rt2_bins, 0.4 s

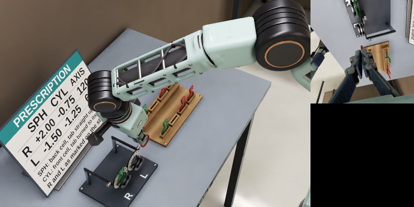R 528 177 189, -1 -37 -93, 100 -2 0, 2. Base. Camera 139 723 1044, 35 -58 -74, -86 -51 -2

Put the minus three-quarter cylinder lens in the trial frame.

0 127 192 109 105 129 129 255 128 128 128
